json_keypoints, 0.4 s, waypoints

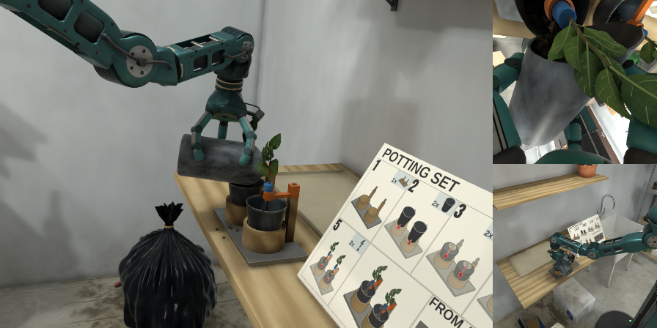R 579 -15 1051, -37 -33 -87, -55 -67 49, 102, tips 0 -74 150, 47 27 153, -44 25 153. Base. Camera -69 -717 1367, 68 66 -32, 71 -70 7
{"arm": {"points": [623.7, 23.8, 1154.9, 612.8, 25.9, 1020.7, 544.9, -56.4, 1080.8], "thumb": [0.0, -74.0, 150.2], "index": [46.5, 26.9, 152.8], "middle": [-44.1, 25.4, 153.3]}, "base": [0.0, 0.0, 0.000]}

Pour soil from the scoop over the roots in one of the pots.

{"arm": {"points": [617.7, 17.8, 1157.7, 603.2, 16.2, 1027.0, 551.8, -63.3, 1077.8], "thumb": [0.0, -47.4, 152.2], "index": [33.8, 19.2, 151.2], "middle": [-33.8, 19.1, 151.3]}}
